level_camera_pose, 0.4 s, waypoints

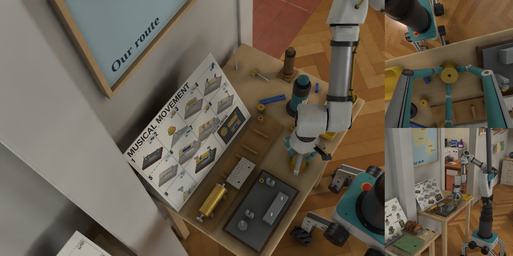R 192 1313 535, 0 100 0, -98 0 -19, 37, tips 0 -24 198, 23 14 199, -22 12 199. Base. Camera 2134, -10 88 46, 99 12 0
R548828384500600500402500481037t500500500i500500500m500500500 B500500500

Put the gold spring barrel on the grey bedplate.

R548826384500600500402500481022t500525492i464479485m536482485
